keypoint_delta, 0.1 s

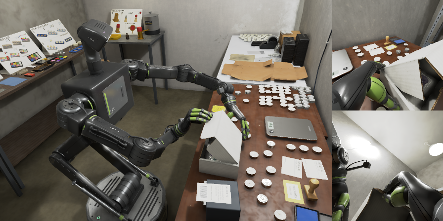R 146 590 853, 94 -11 -32, -11 -99 3, 0, tips 15 39 124, 20 53 126, 5 54 125, -13 53 121, -27 52 109. L 249 700 865, -39 79 -48, -79 -1 62, 96, tips 15 12 123, 20 -111 122, 4 -106 125, -13 -107 121, -28 -104 102. Base. Camera 761, -4 54 84, 100 8 0

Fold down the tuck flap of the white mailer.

R520524493498473500494474501t503520492i500488495m500495498r501498499l500499500 L497501499505500498495499504t500500500i502512504m500501500r500500500l500500500
